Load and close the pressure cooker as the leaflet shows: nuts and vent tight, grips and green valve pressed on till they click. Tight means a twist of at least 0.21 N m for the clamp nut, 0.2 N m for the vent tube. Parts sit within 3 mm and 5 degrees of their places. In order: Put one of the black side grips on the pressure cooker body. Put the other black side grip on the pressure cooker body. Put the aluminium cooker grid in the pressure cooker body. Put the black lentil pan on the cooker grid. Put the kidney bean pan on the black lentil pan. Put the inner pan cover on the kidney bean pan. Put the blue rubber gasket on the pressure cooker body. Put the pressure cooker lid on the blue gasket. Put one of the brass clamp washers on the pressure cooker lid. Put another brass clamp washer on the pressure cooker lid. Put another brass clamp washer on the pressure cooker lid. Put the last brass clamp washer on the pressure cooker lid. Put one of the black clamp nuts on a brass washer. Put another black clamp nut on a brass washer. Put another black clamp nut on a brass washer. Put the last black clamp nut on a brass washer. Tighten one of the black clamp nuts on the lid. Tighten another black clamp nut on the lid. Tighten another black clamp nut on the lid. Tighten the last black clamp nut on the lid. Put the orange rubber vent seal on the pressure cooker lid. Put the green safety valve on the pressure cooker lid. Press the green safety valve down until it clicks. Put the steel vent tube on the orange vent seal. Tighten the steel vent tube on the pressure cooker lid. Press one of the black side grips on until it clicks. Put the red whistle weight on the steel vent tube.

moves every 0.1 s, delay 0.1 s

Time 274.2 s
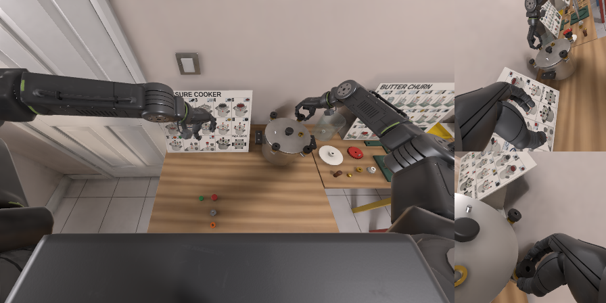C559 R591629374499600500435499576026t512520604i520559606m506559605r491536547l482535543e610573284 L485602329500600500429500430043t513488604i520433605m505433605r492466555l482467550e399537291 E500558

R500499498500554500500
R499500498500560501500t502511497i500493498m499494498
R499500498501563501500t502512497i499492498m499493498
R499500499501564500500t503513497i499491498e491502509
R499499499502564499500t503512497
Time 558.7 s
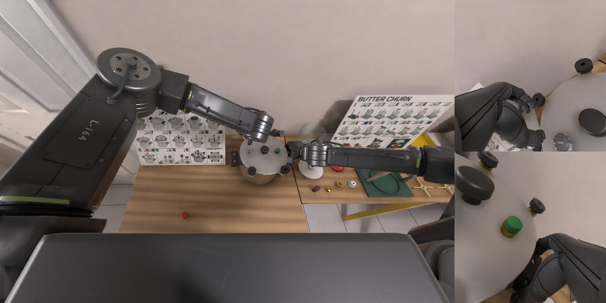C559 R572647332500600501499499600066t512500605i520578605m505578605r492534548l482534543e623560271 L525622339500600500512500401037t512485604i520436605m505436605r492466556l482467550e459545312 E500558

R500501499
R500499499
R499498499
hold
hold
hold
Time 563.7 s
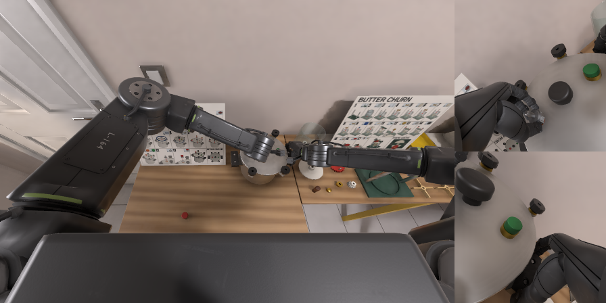C559 R573647332500600500499500600066t512500604i519578605m505578605r491536547l482535542e623560271 L528633330500600500504500400014t513475604i523446605m505450604r492465548l482465543e460558311 E500558

Lt505468485i494520492r499499499
hold
L504499499500505500500e501496500
L504499499500510500500e502487501
L504498499500512499500e501485501
L504498499500510499500i494520491m500509496e501488501
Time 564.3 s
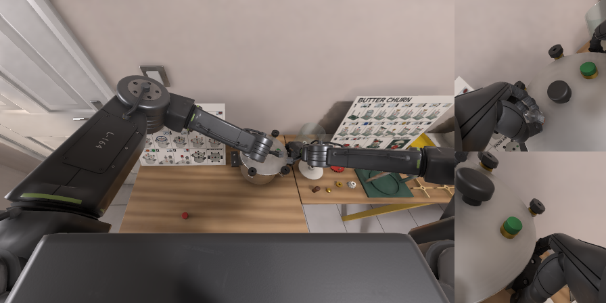C559 R573647332500600500499500600066t512500604i519578605m505578605r491536547l482535542e623560271 L528633330499600500498500400014t513475604i523446605m505450604r491464547l482465543e460557311 E500558

hold
hold
Lt505465482m501511494
Lt505464481i498522491m501512494
Lt505463480
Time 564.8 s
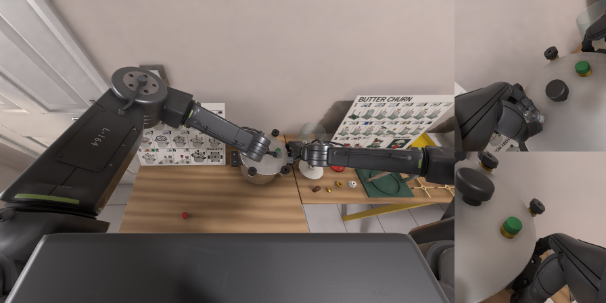C559 R573646332500600500499500600066t512500604i519578605m505578605r491536547l482535542e623560270 L528632330499600500492500400015t514475604i518445605m505450604r491464547l482465543e459553312 E500558

L504499499500499499500
L504499499500498499500t504463480i503521492
L504499499500497499500
L505499499500497499500e501508499
L505499499t503463480i500522491
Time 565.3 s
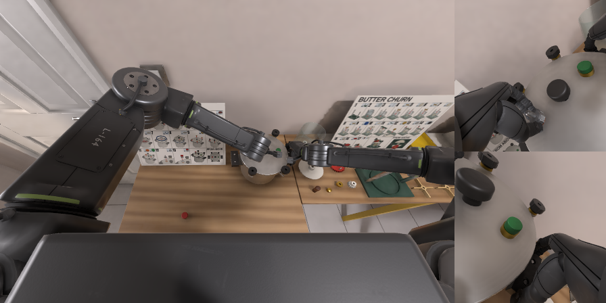C559 R573646332500600500499500600066t512500604i519578605m505578605r491536547l482535542e623560270 L528633330499600500495500400015t514475604i517445605m506450604r491464547l482465543e459554312 E500558

hold
hold
hold
Lt502471487i503518494m500509496
Lt500489497i501506499m500503499
Lt500501500i499500500m500499500
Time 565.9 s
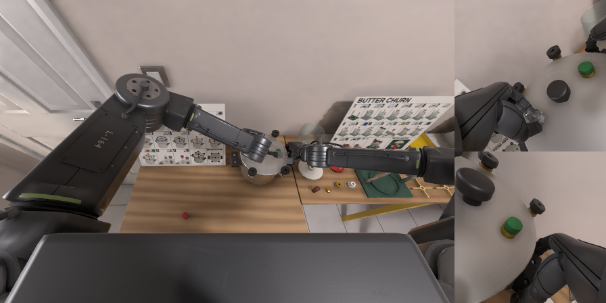C559 R573647332500600500499500600066t511500604i519578605m505578605r491536547l482535542e623560271 L528634330500600500496500400015t513475604i514445605m505450604r491464547l482465543e459556311 E500558

Lt500501500i499499500
Lt500501500i499499500m501498500
Lt501501500i499498500m501498500
Lt501505500i499495500m501494500r500501501l500500501
Lt501506500i502495500m501493500l500501503
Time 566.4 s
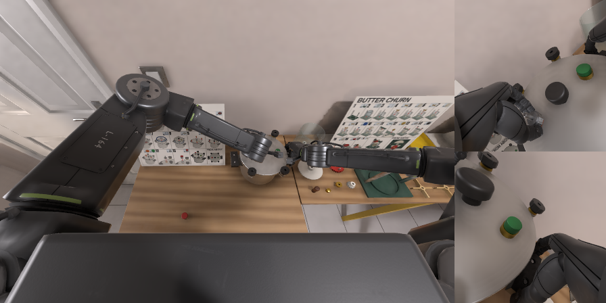C559 R572647331500600500499500600066t512500604i520578605m505578605r491536547l482535542e623560271 L528634330500600500496500400022t512478605i514443606m505446605r491464547l482465543e459556311 E500558

Lt501504499i504497499r500501505
L498499499t500501499i503500499r500501504l501501504
L498499499500499500500t500499500m500499500
L499499499500494500500i502501500r501501503l500500502e502509499
L500499499500488500500
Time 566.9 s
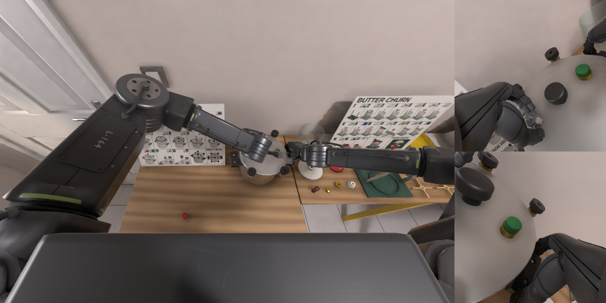C559 R572647331500600500499500600066t512500604i520578605m505578605r491536547l482535542e622560271 L528634330500600500496500400032t513483604i518439605m506439605r491466552l482466547e458556311 E500558

L500499499500484500500r500501502l500500501e511507498
L500499499500483500500i501500500r500500502l501501502e518497498
L500499499501487500500
L499499499
hold
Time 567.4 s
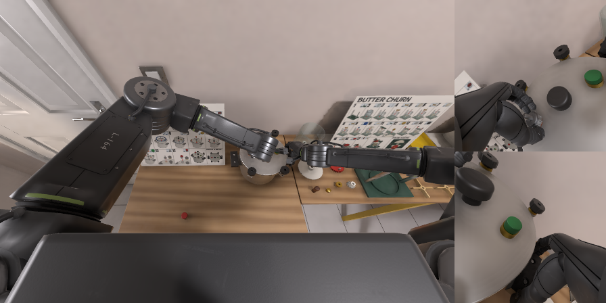C559 R572647331500600500499500600066t512500604i520578605m505578605r491536547l482535542e622560271 L529633330500600500514500401031t513482605i520440605m505439605r492467555l482467550e462557311 E500558

hold
hold
hold
Lt500494500i500505500m500505500
L498500498t500489500i500510500m500511500
Lt500495499i500502500m500502500
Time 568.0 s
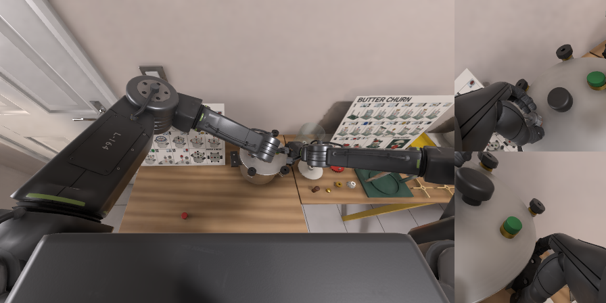C559 R572647331500600500499500600066t512500604i519578605m505578605r491536547l482535542e622560271 L529633330500600500517500401025t513479605i520442605m505442605r492467555l482467550e463557310 E500558

Lt501484495i499507498m500507497r500499498l500500498
Lt503471487i498512495m499514493r500500497
Lt504465482i497517493m499519491
Lr500500498l501500498
Li498517493m499519491r500500498
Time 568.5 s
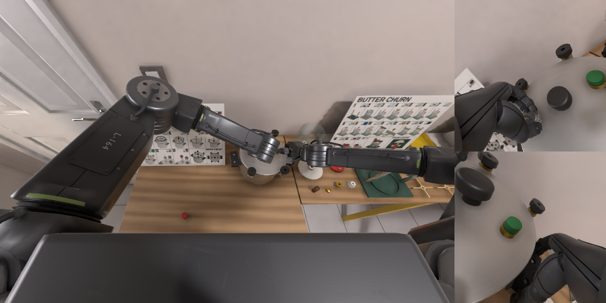C559 R572647332500600500499500600066t512500604i520578605m505578605r491536547l482535542e622560271 L528633329500600500517500401016t513474604i519446604m506444605r492467553l482467548e463557310 E500558

L498499499500503500500r500500498l501500498
L498499499500509500500r500500498l500500498e491501501
L498499499500514500500t503470485i497514495m499517492r499500498
L498499499500517500500t504467482i497515494m499519491r499500498l500500498
L498499499500515500500r500499498l500499498
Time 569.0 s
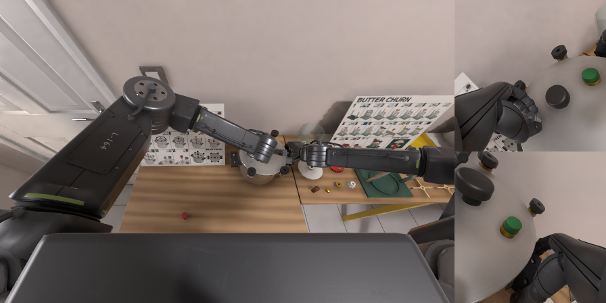C559 R572647332500600500499500600066t512500604i520578605m505578605r491536547l482535542e622560271 L528634329500600500507500400015t514473604i520448604m505445605r492467550l482467545e461558311 E500558

L497499499500510500500t502467482i497515494e495495501
Lr500499499
hold
hold
hold
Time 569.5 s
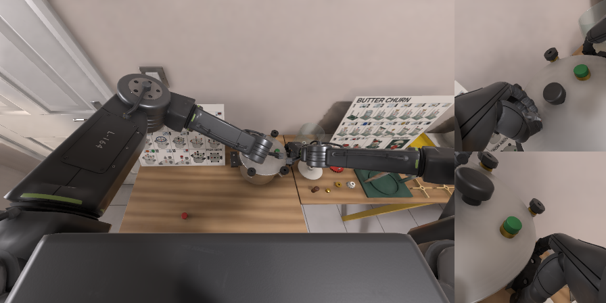C559 R572648332500600500499500600066t512500604i520578605m505578605r491536547l482535542e622560271 L528634329500600500496500400014t515473603i520448604m503445605r492466548l482466543e459557311 E500558

hold
Lt500468483r500499499l500499499
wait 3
L498499499t499468483m502519491r499499500
hold
hold
Lt498467482m496518491
hold
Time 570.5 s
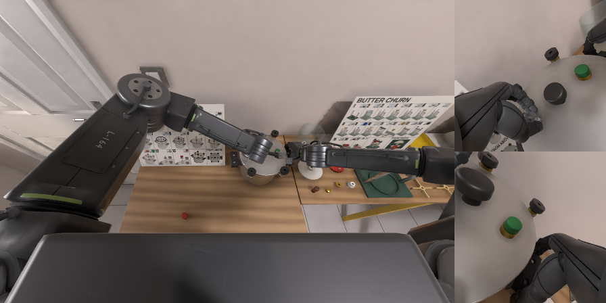C559 R572648331500600500499500600066t512500604i520578605m505578605r491536547l482535542e622560271 L529634329500600500496500400015t515473604i520448604m509444605r491464547l482465543e459556311 E500558

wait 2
L498499499
hold
Lt499473488i498512496m497516493
Lt499489497i499504499m499506498
Lt500501500i500499500m501500500
Lt500501500i500499500m501499500
Lt500501500i500498500m501498500
Lt499501500i500498500m500498500
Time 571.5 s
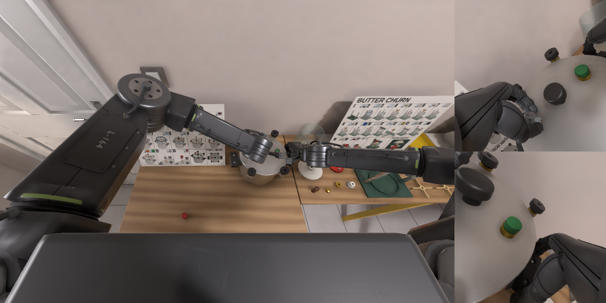C559 R572648331500600500499500600066t512500604i520578605m505578605r491536547l482535542e622560271 L529634329500600500496500400019t515475604i520446605m508443605r491464547l482465543e459556311 E500558

Lt499505500i500495500m500495500r500500501l500500501
Lt498509500i500491501m499494500r500501504l500501502
Lt499507500i500493501m498496500r500501503l501502503
Lt499504500i500498500m498500500r500501505l501501504
hold
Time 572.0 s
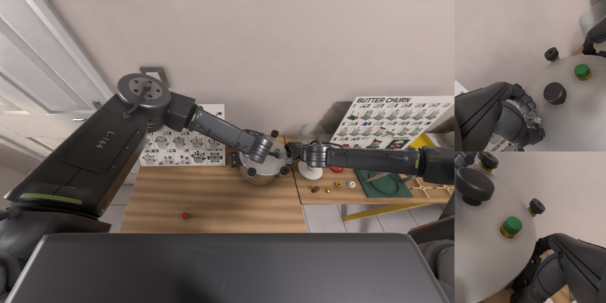C559 R572648331500600500499500600066t512500604i520578605m505578605r491536547l482535542e622560271 L529634329500600500496500400034t513483604i520437606m506436605r491465550l482467545e459556311 E500558

Li500501500r500501504l500500502
Ll500500501
Ll500500501
Lr500500501l500500501
Ll500500501
Ll500500501
L498499500500497500500i500501500m500501500l501500501
L497499500500492500500t500491499i499505499m500505499r500500499e498511499
L496499500500486500500t500499500i500502500m500502500r501500500
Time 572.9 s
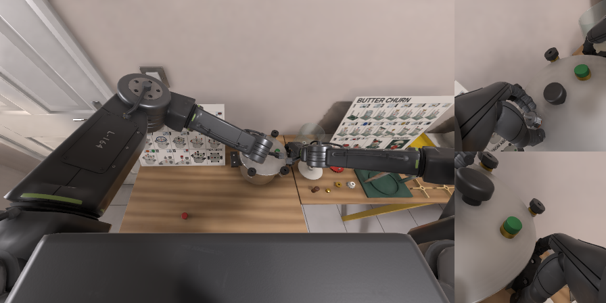C559 R572648331500600500499500600066t512500604i520578605m505578605r491536547l482535542e622560271 L529634329500600500496500400034t513484604i520438605m505438605r491466555l482467549e459556311 E500558

L497500500500483499500t500493499i500504499m500504499e512505498
L497500500500483500500t500501500i500499500m500499500e517495498
Lr499500500
Lt500503501r499500500
hold
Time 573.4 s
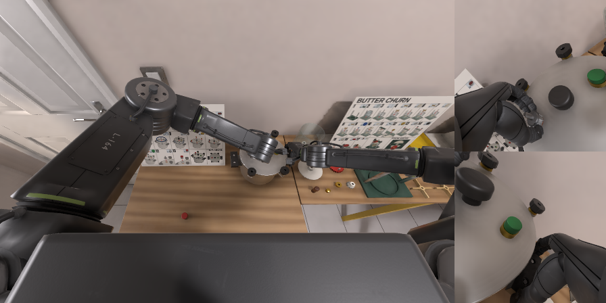C559 R572648331500600500499500600066t512500604i520578605m505578605r491536547l482535542e622560271 L528634330500600500516500401026t513480604i520441605m505441605r492466555l483467550e463558310 E500558

Rt503534497i499483500m500484499 Lt500496500i500504500m500505500
L499499499t500490500i500509500m500510500
Lt500495499i500501500m500501500
Rt504536496i499482500 Lt501485496i499504499m499504498r500500498l500500499
Lt503472488i498510496m499510495l500500498
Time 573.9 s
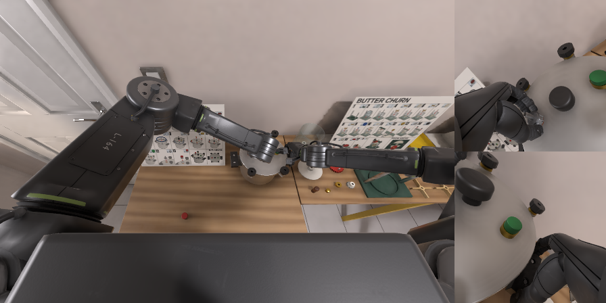C559 R572648332500600500499500600066t512500604i519578605m505578605r491536547l482535542e622561271 L528634330500600500517500402020t513478605i520445605m506446605r491466555l482467550e463557311 E500558

Lt505464482i498516494m499515493r500500497
Lt504466482l500500498
Lt504465482i498518494m500516493r500500498l501500498
Li498518493r500500498
Lr500500498l500500498
Lr500500498
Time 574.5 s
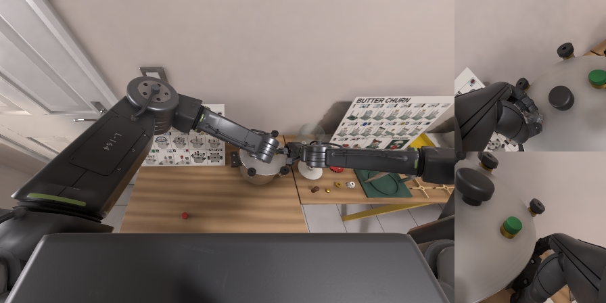C559 R572648332500600501499499600066t512500604i519578605m505579606r491536547l482535542e622561271 L528634330499600500517500402016t513475604i520446605m505447604r492467551l482467546e463558311 E500558

hold
Lt504464481i497516493r500499498l500499498
L499499500500505499500
L499499500500510499500e490506501
L499499500500515499500
L499499500500516500500r500499499l500499499
L499499499500513500500
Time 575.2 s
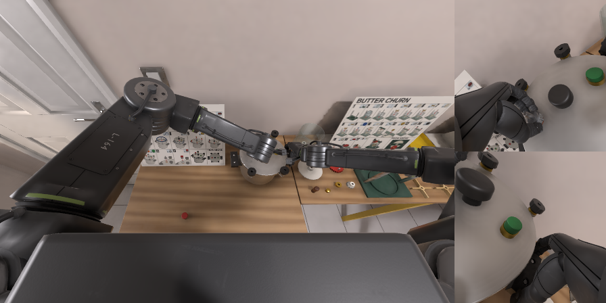C559 R572648332500600501499499600066t512500604i519578605m505579606r491536547l482535542e622561271 L528634330500600500510500401016t514475604i521446604m505447604r492466548l482466543e461558311 E500558

hold
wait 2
Lt499465481i497518493r500499499
hold
L500499500500504499500
L500499500500510499500
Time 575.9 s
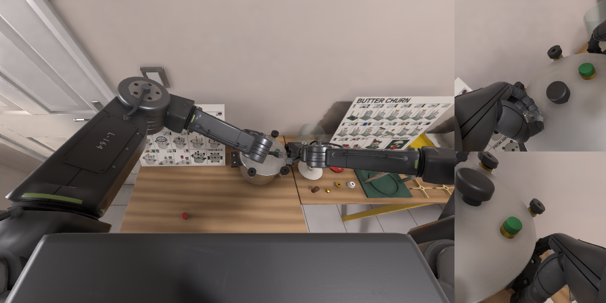C559 R572648332500600501499499600066t512500604i519578605m505578606r491536547l482535542e622561271 L528634330499600500499500400016t516474604i521446605m505447604r492464547l482465542e459558311 E500558

L500499500500513499500
hold
hold
Lt497465482m500514493
hold
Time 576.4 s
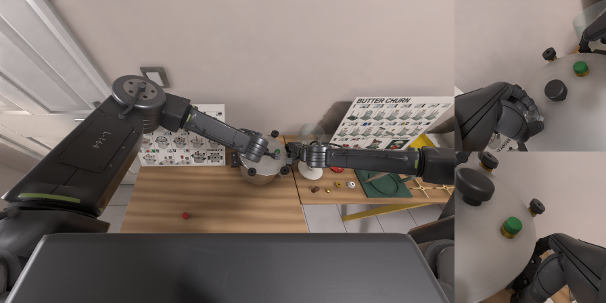C559 R572648332500600501499499600066t512500604i519578605m505579606r491536547l482535542e622561271 L528634330500600500489500401016t517475604i521446605m505448604r492464547l482465542e456557312 E500558

hold
L501499499500494500500
L501499499500487500500
L501499499500482500500
L501499499500482499500
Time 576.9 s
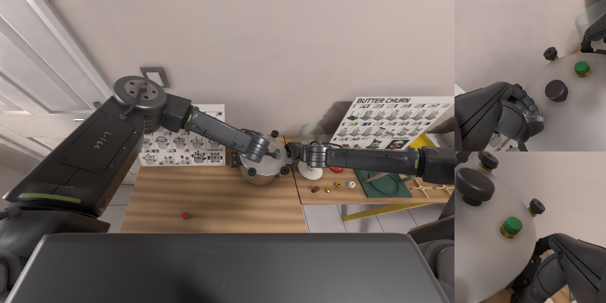C559 R572648332500600501499499600066t512500604i519578605m505579606r491536547l482535542e622561271 L528634330500600500494500400016t516475604i521446605m505447604r492464547l482465542e458558311 E500558

L500499500501487499500
hold
L499499500500497500500
hold
hold
